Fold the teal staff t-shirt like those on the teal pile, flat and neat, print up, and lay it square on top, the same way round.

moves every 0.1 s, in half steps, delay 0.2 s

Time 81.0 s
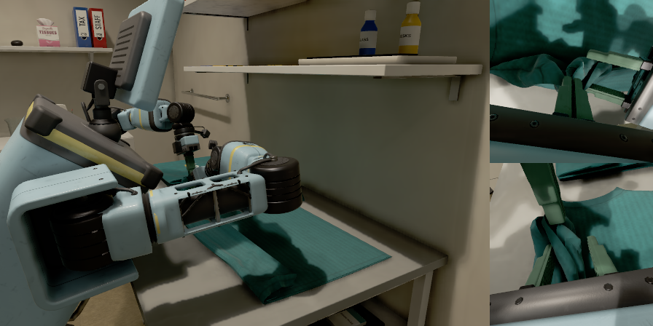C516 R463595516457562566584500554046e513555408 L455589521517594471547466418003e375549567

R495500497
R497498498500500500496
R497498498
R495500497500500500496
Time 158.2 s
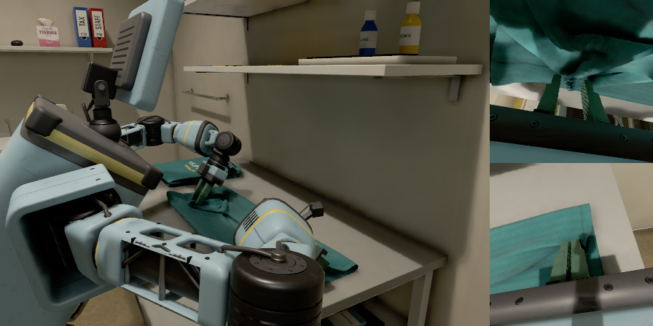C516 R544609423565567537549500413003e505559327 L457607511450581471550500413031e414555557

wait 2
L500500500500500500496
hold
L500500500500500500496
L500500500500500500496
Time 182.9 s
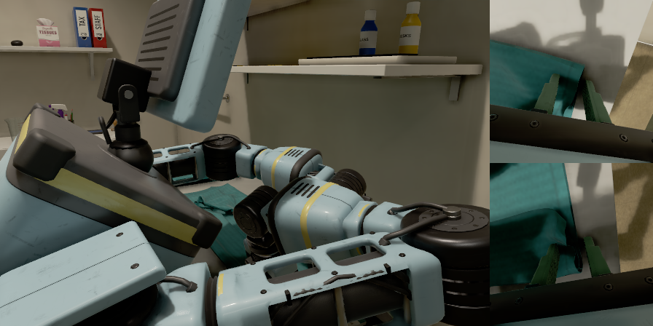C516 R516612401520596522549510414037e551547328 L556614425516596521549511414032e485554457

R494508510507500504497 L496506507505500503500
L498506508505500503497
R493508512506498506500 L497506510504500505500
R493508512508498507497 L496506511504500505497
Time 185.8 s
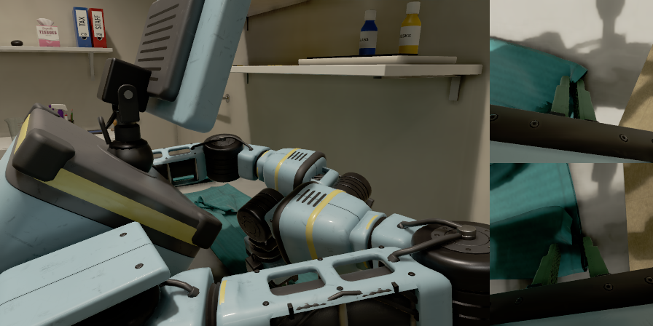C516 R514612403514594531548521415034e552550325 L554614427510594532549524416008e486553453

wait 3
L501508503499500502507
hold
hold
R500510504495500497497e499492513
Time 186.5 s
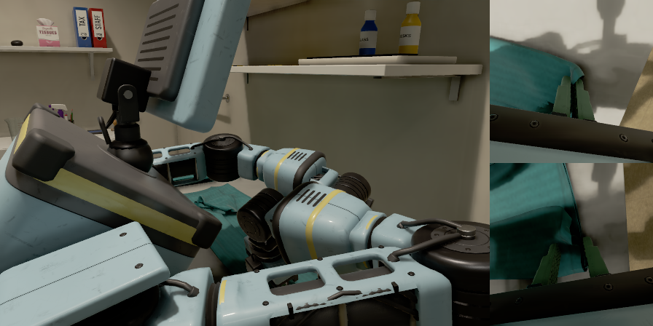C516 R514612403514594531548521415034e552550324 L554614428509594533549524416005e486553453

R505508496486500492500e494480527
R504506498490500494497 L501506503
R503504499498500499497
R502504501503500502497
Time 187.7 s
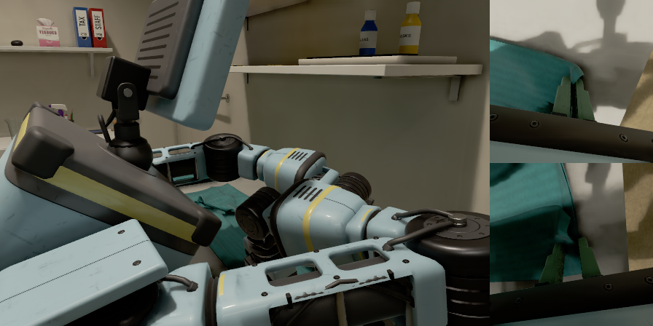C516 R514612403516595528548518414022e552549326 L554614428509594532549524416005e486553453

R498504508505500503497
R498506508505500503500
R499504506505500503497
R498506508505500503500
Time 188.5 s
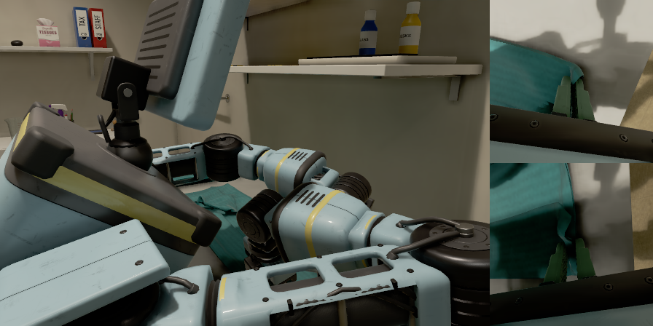C516 R514612404513594533548523415014e552550325 L554614428509594532549524416005e486553453

R501504503500500500497
hold
hold
hold
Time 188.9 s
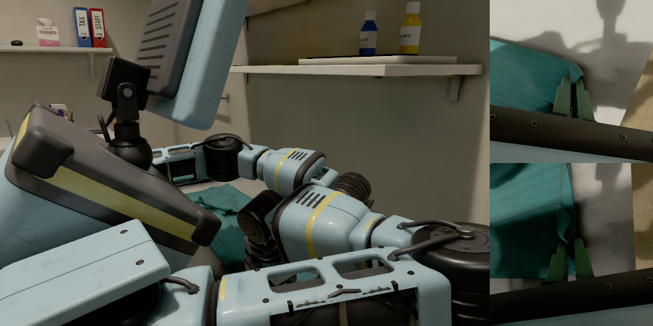C516 R514612404513593533548524415011e552551325 L554614428509594532549524416005e486553453

R501504503502500501497
R501504503502500501495 L502506501500502500490
hold
R500504500 L502506501500500500500
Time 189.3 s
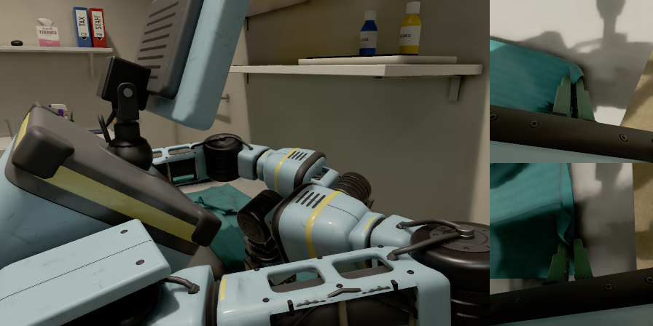C516 R513612404513593534548524416009e552551325 L554614428509594532549524416005e486553453

hold
R499500502 L501504503
R499494502498500499500 L501496503
R499482506499500497500 L499484506499500497500
R498470508500500496500 L496472507
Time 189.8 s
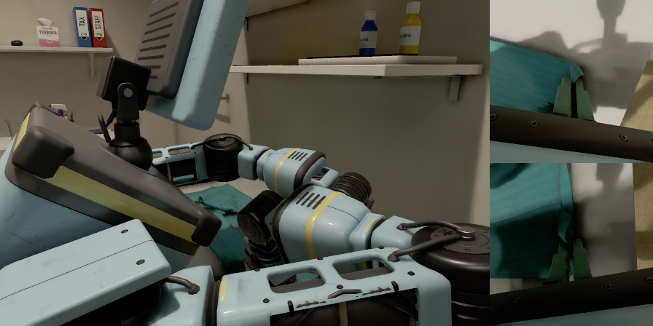C516 R513612404513593534548524416007e552551324 L554614428509594533548524416004e486553453

R495466509501500494500 L495464509499502497500e492474514
R494464510500502493500e491466520 L494462510499502495500e489468519
R493464512499502495500 L493462512499500495500e488472521
R492464514499502495500 L492462514499500495500e489482524
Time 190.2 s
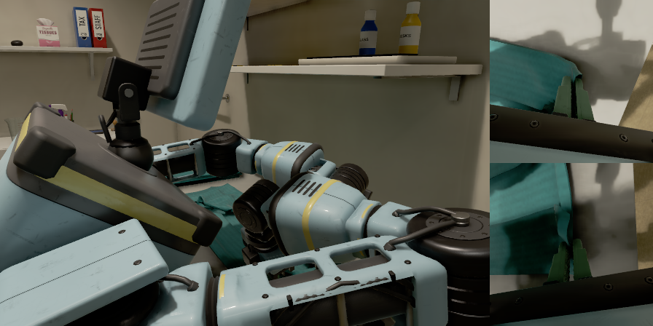C516 R513607406515593534549523416007e551547327 L554608429511594532548523415004e484549455

R492464514500500493500 L492462514499500495500e487482523
R491466516500500493500 L491466516499500495500e483480525
R490468517500502493500 L491466516499502495500e485478522
R490470517501502494500 L490470517500502496500
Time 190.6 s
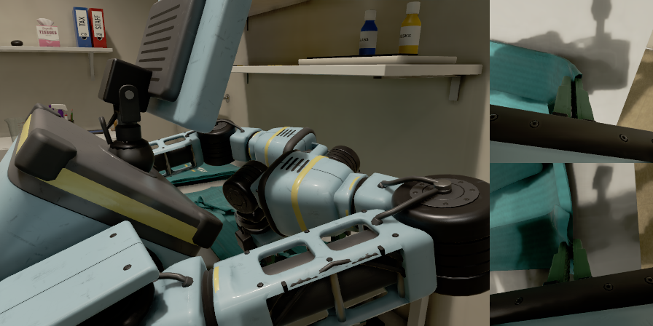C516 R511599409520592533549520415007e549540332 L552600432515594531549520415004e481544460

R491472516500500496500 L490472517500500496500
R491480511499500497500 L493478512
R496488507499500497500 L495488509499500497500
hold
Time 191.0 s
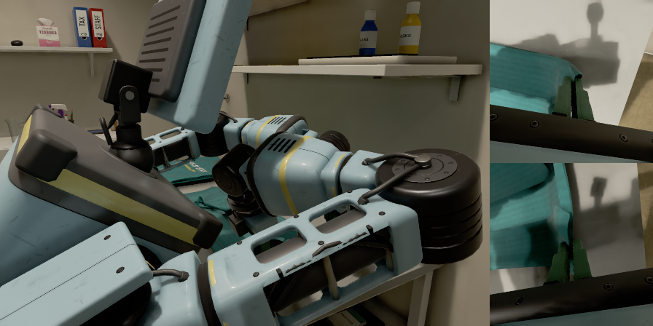C516 R509592412525591533549518415007e546535337 L550593436519593531549518415004e478540465

hold
hold
hold
hold
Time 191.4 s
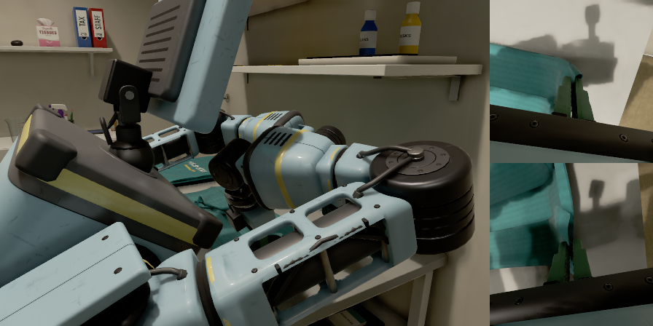C516 R508590413526591533549517415007e545534338 L549591437520593530549517415004e477539467

hold
R499500502 L500500500
R497492505499502497500 L497492505
R494480510 L494480510499500497500
R488466516499500495500 L490466517497502494500
R488460521497500494500 L488458521496502491500
R486456524497500494500 L486456524498500492500
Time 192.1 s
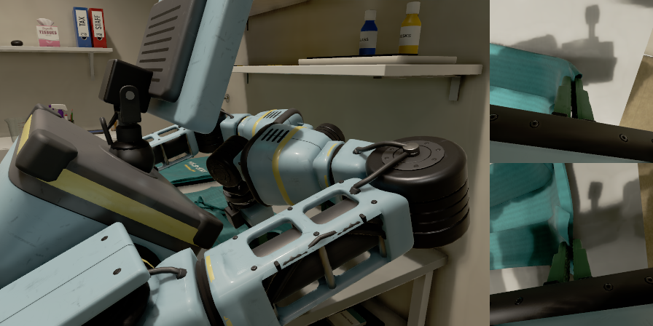C516 R508588414527591533549517414007e544532340 L549589438521593530549517415004e476538468

R486454524495500493500 L486454524497500494500
R486452524498500492500e477478533 L487454523497500494500e470476524
R486454524498502492500e480490535 L486454524498500492500e470476524
R489456524498502492500e478488534 L486454524498502492500e471482523
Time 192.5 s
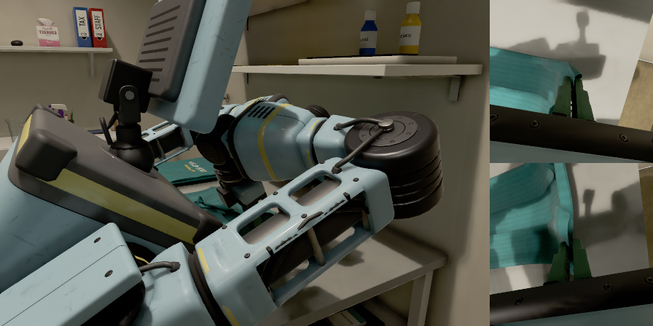C516 R504577420532590530550511414007e538525348 L545578444527592528550511414004e468533476

R489458524497500494500e473480526 L487458523497502494500e473484524
R489464519497500494500 L490464517497500494500
R493474512 L493474512
R497488505 L496488507499500497500
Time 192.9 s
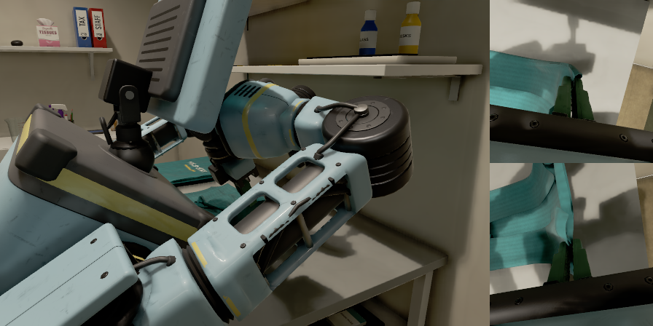C516 R502569424536589528549507413007e534522353 L543570448532591526549507413004e464530479

hold
R500500500
hold
hold
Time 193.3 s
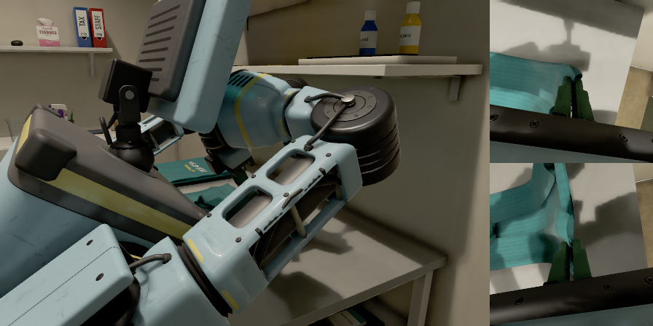C516 R501565426538588528550506413007e532520355 L542566450535590525550505413004e461529481

L500500500
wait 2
B500502500
B500505500
B500509500
B500512500
B500515500
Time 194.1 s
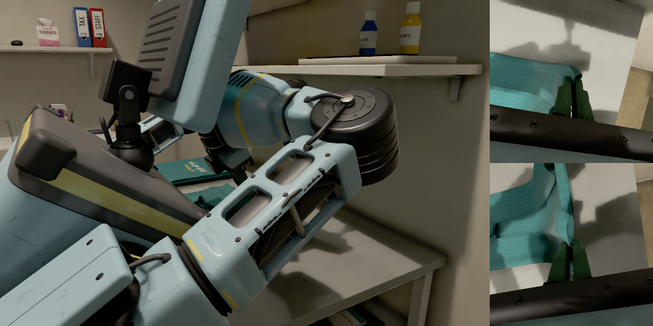C516 R500565427538588528550506413007e532520356 L541566451534590525550505413004e461529482

B500519500
B500522500
B500524500
B500527500
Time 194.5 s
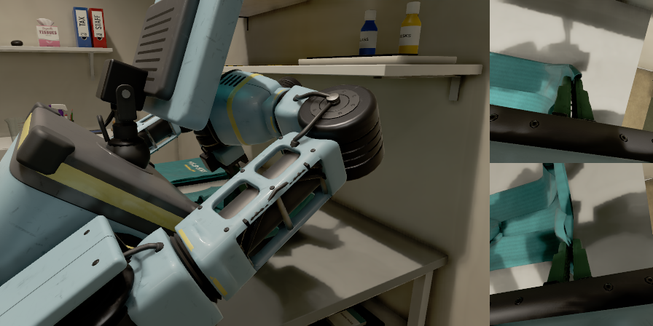C516 R497565432538588528550506413007e528520361 L538566456534590525550505413004e458529487

B500529500
B500532500
B500534500
B500535500
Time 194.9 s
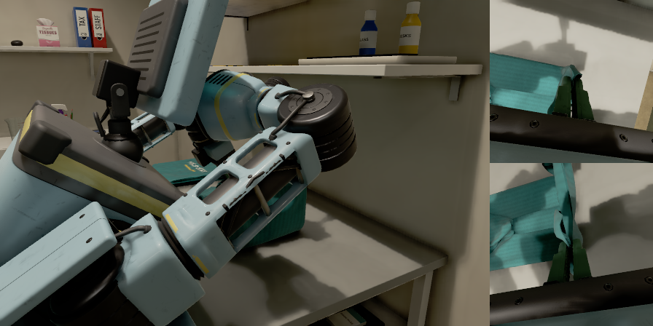C516 R491565443538588528550506413007e522520371 L532566466534590525550505413004e452529498

B500536500
B500537500
B500538500
B500538501
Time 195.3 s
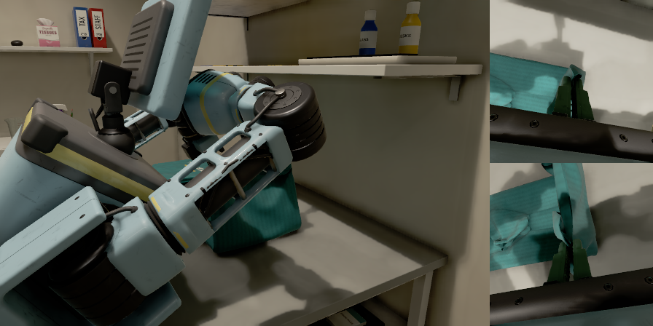C516 R483565456538588528550506413007e515520385 L524566480534590525550505413004e444529511

B500539501
B500538500
B500538500
B500537500
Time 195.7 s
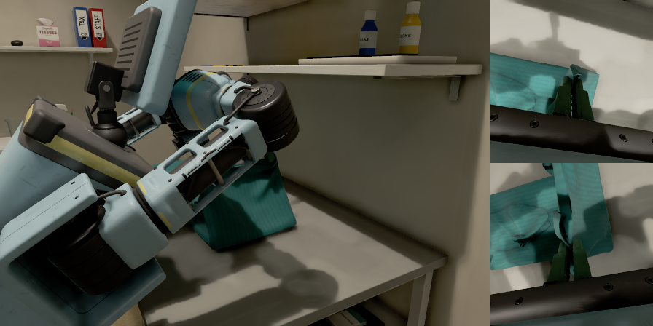C516 R475565471538588528550506413007e506520400 L516566495534590525550505413004e436529526

B500535500
B500534500
B500532500
B500530500
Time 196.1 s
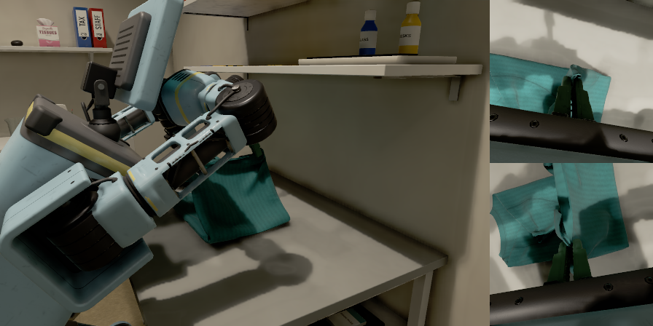C516 R467565485538588528550506413007e498520414 L508566509534590525550505413004e428529540

B500527500
B500525500
B500522500
B500519500
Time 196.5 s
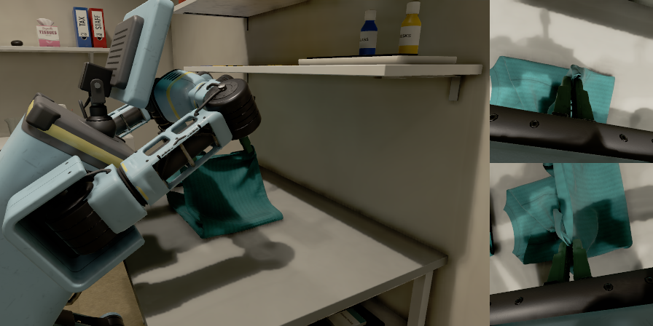C516 R460565497538588528550506413007e491520425 L501566521534590525550505413004e421529551

B500516500
B500512500
B500509500
B500505500
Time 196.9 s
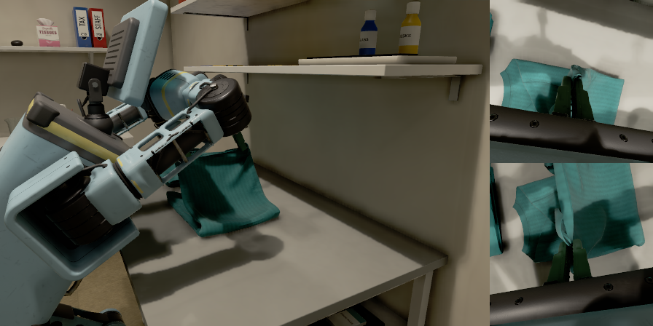C516 R456565504538588528550506413007e487520433 L497566528534590525550505413004e416529559

hold
hold
hold
hold
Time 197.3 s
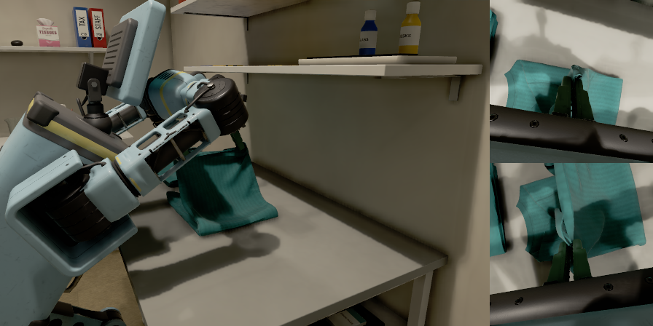C516 R454565506538588528550506413007e486520435 L495566530534590525550505413004e415529561

hold
hold
hold
hold
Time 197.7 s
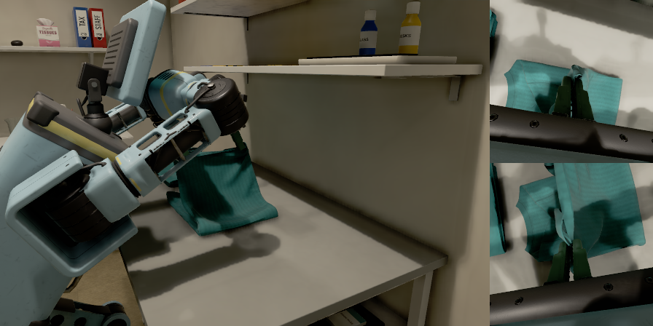C516 R455565506538588528550506413007e486520435 L495566530534590525550505413004e415529561

R501500498 L501500498
R502500497 L502500497 B500501500
R503500495 L504500493 B500503500
R505500491 L505500491 B500505500
R506500490 L506500490 B500507500
R508500486 L507500488 B500509500
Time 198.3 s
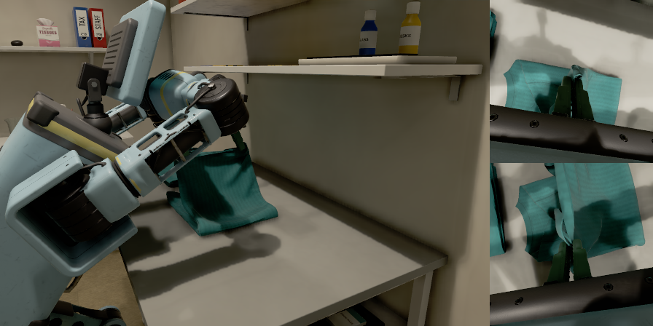C516 R455565506538588528550506413007e486520435 L496566530534590525550505413004e416529561

R509500484 L509500484 B500510500
R511500481 L511500481 B500511500
R512500479 L512500479 B500512500
R513500477 L513500477 B500513500
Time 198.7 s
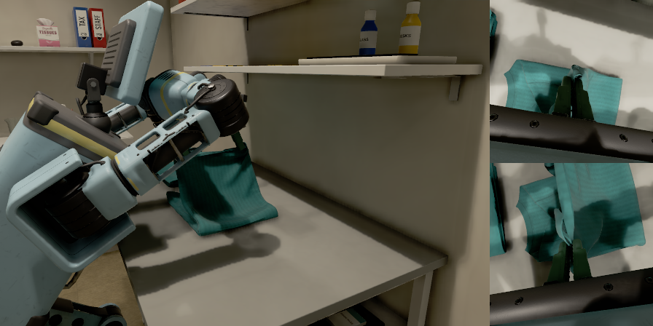C516 R455565506538588528550506413007e486521435 L495567530534590525550505413004e416529562

R513500477 L514500476 B500513500
R515498474 L515500474 B500514500
R516500472 L516500472 B500516500
R515500474 L516500472 B500516500
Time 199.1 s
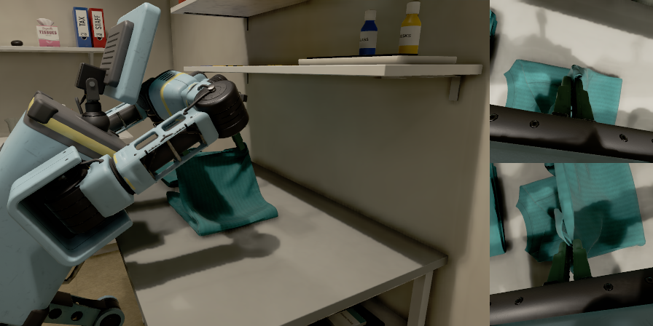C516 R455565506538588528550506413007e486522435 L496566530534591525550505413004e417529562

R515500474 L515500474 B500516500
R517500471 L516500472e513494473 B500516500
R517500471 L517500471 B500516500
R516498472e505496466 L516500472 B500516500
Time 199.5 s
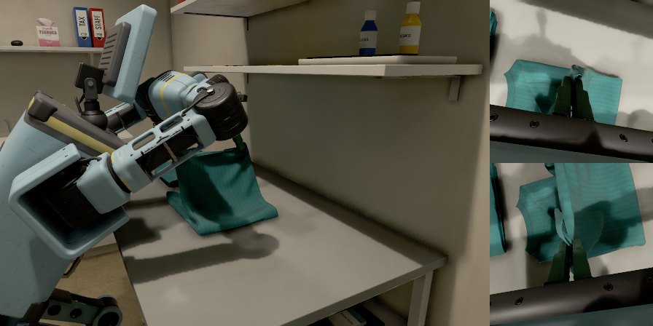C516 R455565506538588528550506413007e486523434 L496567530534591525550505413004e417529563

R515500474e507498467 L515500474 B500516500
R515500474 L515500474 B500515500
R514500476 L514500476 B500514500
R514500476 L514500476 B500513500
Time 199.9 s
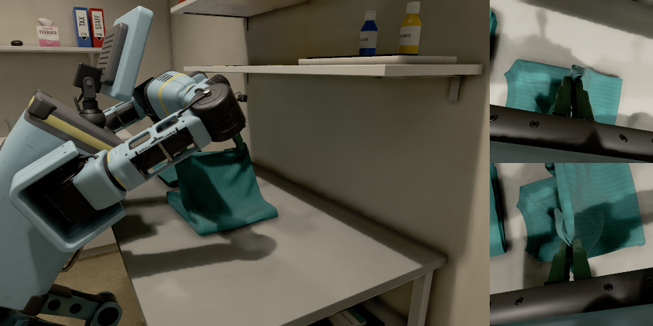C516 R455565506538588528550506413007e484523433 L496566530534590525550505413004e417528563

R512500479 L511500476 B500513500
R511500481 L511500481 B500512500
R510500483 L509500484 B500510500
R509500484 L508500486 B500508500
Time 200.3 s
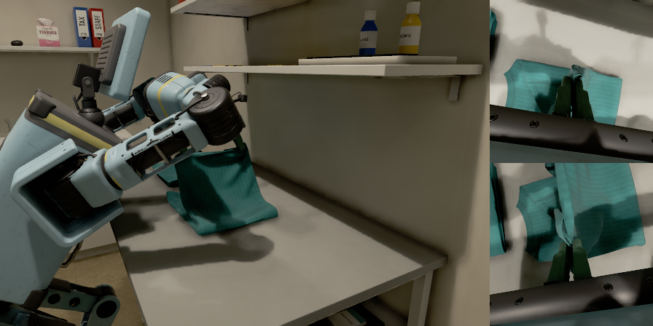C516 R455565506538588528550506413007e483525432 L495567530534590525550505413004e416528562

R507500488 L508500486 B500507500
R506500490 L507500488 B500506500
R504500493 L504500493 B500504500
B500503500
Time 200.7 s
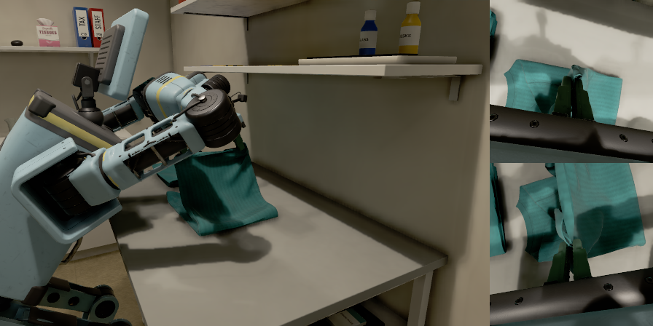C516 R455565506538588528550506413007e482526432 L496567530534590525550505413004e416529562

hold
hold
hold
hold
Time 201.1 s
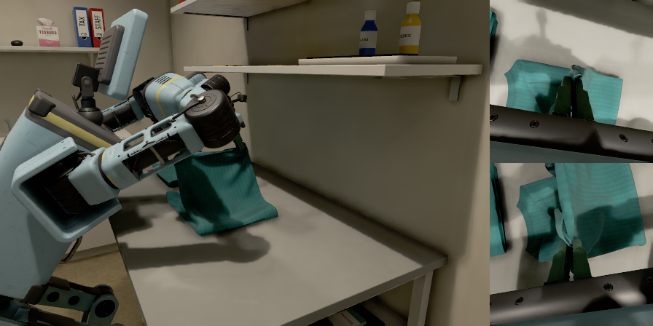C516 R454565506538588528550506413007e481526432 L495567530534590525550505413004e416529562

hold
hold
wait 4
R497504505 L497506505
R494510510497500501500 L494512510497500501500
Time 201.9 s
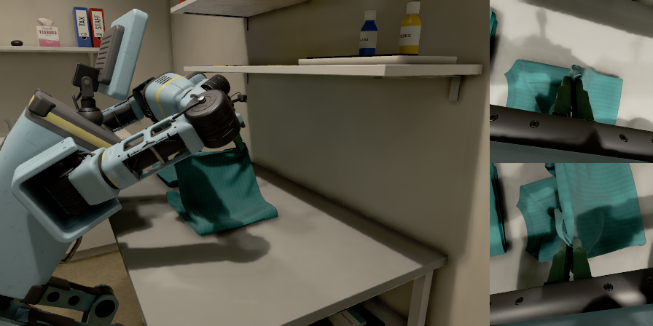C516 R454565506538588528550506413007e481526432 L495567530534590525550505413004e416529562

R492518518496500500500 L492518518494500499500
R489524524494500499500 L489522524493500500500
R484530528491500499500 L486530529493500500500
R482534531491500499500 L485536530491500499500
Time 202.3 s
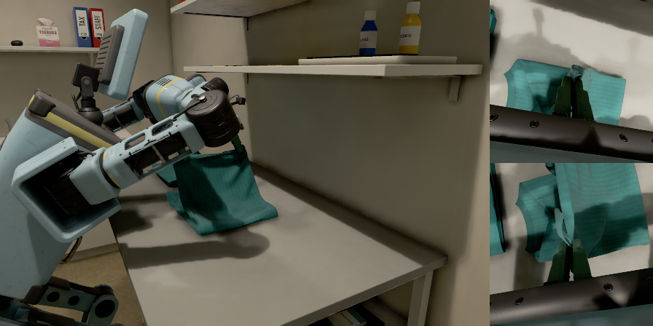C516 R453568509538589526550504413007e481526435 L494570533535591523550503413004e415530566

R483536534491500499500 L483538534490500501500
R483538534491500499500 L481536533490500501500
R481538533491500499500 L484538532490500501500
R482538531491500499500 L484538532490500501500e480522544
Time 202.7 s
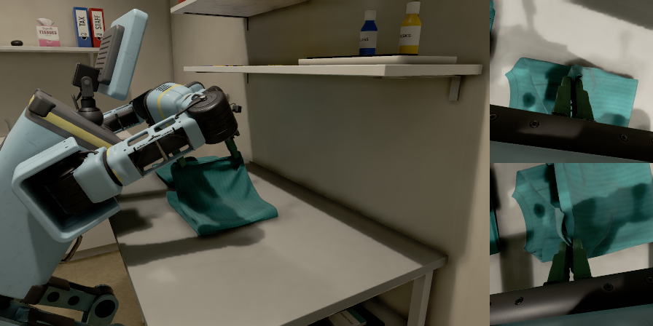C516 R449576516538590519550497413007e480528447 L490577540534592517550497413004e412535577

R482540531490500501500 L484538532491500499500e474520545
R482540531491500504500 L482540531491500499500e475524543
R482540531491500504500 L482542531492502502500
R482540531492500502500 L483540529492502502500
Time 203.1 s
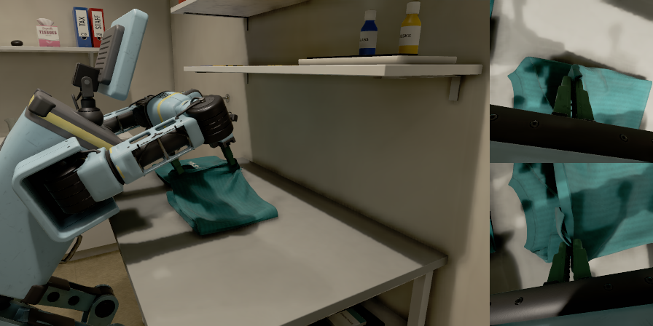C516 R445585523538592512550491414007e477530459 L486586547534593510550491414004e407540586

R481542529492500502500 L483540529490500501500
R482542527492502502500 L486542529490500501500
R484542528492502502500e481520542 L486542529492502502500
R485540526491500504500e481518537 L485542526492502502500
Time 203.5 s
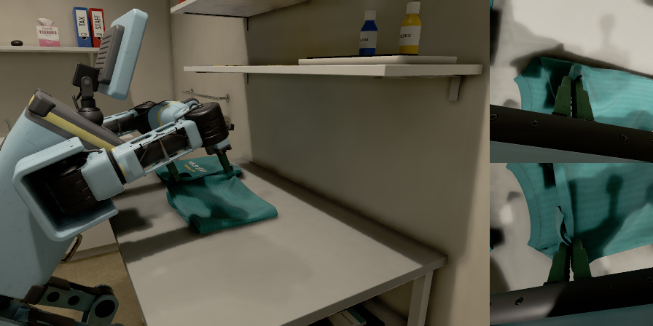C516 R442594530536593506549486414007e474535469 L483595553533594504549486414004e402546595

R487538523494500503500 L487538523494500503500
R489532519496500502500 L489532519494500503500
R492524514496500502500 L492524514
R494516510496500502500 L495516509496500502500
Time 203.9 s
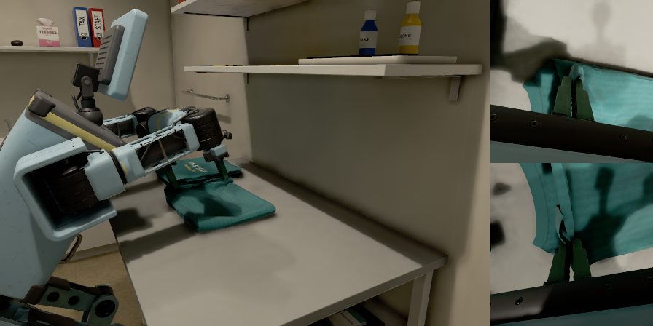C516 R439603535534594500549482415007e470540477 L480604559531595498549482415004e398553600

R497508505 L498510503
hold
hold
hold
